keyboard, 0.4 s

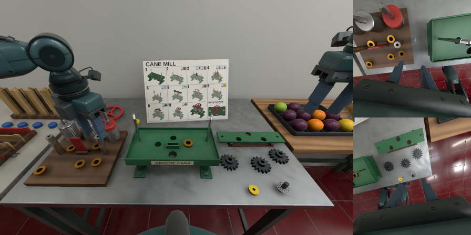R 347 182 271, 0 100 0, 100 0 -4, 47. L -232 270 281, 1 100 0, 93 -1 -36, 44. Base. Head 0 38. Camera 432, 0 61 79, 100 0 0

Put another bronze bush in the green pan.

L> a81 f42 s11 q7 z3
